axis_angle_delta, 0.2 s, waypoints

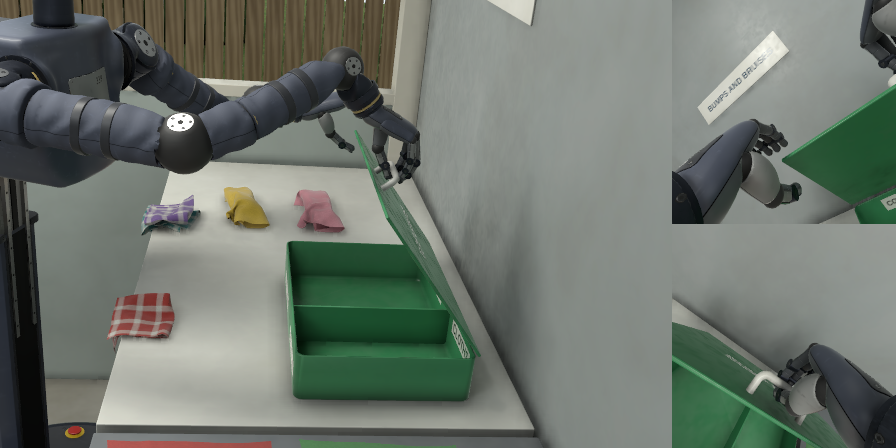R 683 81 335, 3 2 -100, 93 37 4, 0, tips 16 39 123, 22 51 125, 5 51 124, -12 54 121, -27 53 109. L 574 287 334, 69 28 -67, -62 -25 -74, 57, tips 15 -11 124, 21 -83 125, 4 -83 125, -12 -84 122, -28 -85 109. Base. Camera 917 -1326 832, -21 89 -39, 96 26 8

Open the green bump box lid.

right position: 0.0 0.0 0.1; rotation: 0.47 -0.12 -0.88 0.9; thumb: 0.2 2.1 -0.9; index: -0.2 -1.2 -0.5; middle: 0.0 -0.1 -0.1; ring: 0.0 -0.1 -0.1; little: 0.2 -0.5 -0.1
left position: 1.4 -3.5 0.0; rotation: -0.72 0.39 0.57 0.3; gripper: 5.6; thumb: 0.0 0.0 0.0; index: 0.0 0.1 0.0; middle: 0.0 0.0 0.0; ring: 0.0 0.1 0.0; little: 0.0 0.0 0.0
base: 0.0 0.0 0.0
